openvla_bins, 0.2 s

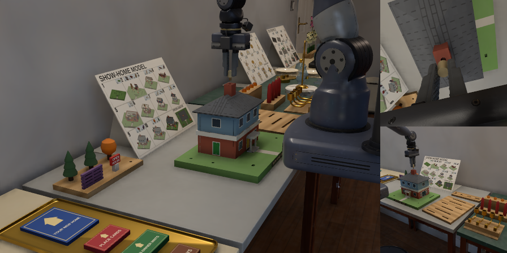R 126 -171 1322, 1 95 30, 88 13 -45, 15. Base. Camera 509, -1 -95 -30

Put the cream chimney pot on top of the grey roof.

127 129 128 128 128 128 0 128 128 128
